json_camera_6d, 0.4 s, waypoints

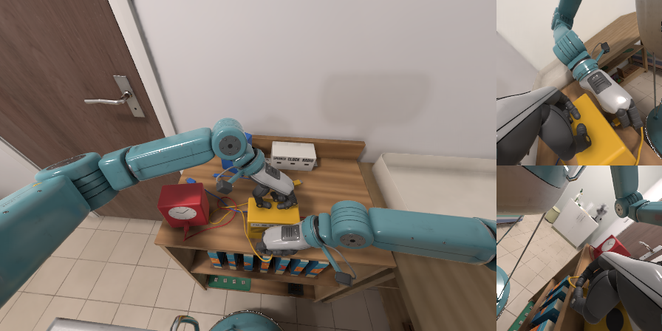R 58 225 498, -16 64 75, -98 -21 -2, 0, tips 17 39 106, 19 52 109, 7 45 62. L 65 109 489, 0 76 65, -100 -4 4, 4, tips 18 -33 106, 18 -61 107, 6 -43 75. Base. Head 6 49. Camera 543, 0 -66 -75
{"right": {"position": [0.058, 0.225, 0.498], "rotation": [-0.144, 0.738, -0.660, -0.977, -0.212, -0.024], "gripper": 0.000, "thumb": [0.017, 0.039, 0.106], "index": [0.019, 0.052, 0.109], "middle": [0.007, 0.045, 0.062]}, "left": {"position": [0.065, 0.109, 0.489], "rotation": [-0.059, 0.649, -0.759, -0.998, -0.040, 0.043], "gripper": 0.004, "thumb": [0.018, -0.033, 0.106], "index": [0.018, -0.061, 0.107], "middle": [0.006, -0.043, 0.075]}, "base": [0.000, 0.000, 0.000], "head": [0.099, 0.851]}

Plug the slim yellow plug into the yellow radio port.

{"right": {"position": [0.059, 0.220, 0.503], "rotation": [-0.143, 0.735, -0.663, -0.977, -0.211, -0.023], "gripper": 0.000, "thumb": [0.021, 0.062, 0.090], "index": [0.024, 0.030, 0.091], "middle": [0.007, 0.045, 0.062]}, "left": {"position": [0.064, 0.115, 0.496], "rotation": [-0.055, 0.646, -0.762, -0.998, -0.044, 0.034], "gripper": 0.008, "thumb": [0.019, -0.032, 0.108], "index": [0.016, -0.066, 0.111], "middle": [0.006, -0.044, 0.074]}, "base": [0.000, 0.000, 0.000], "head": [0.097, 0.850]}
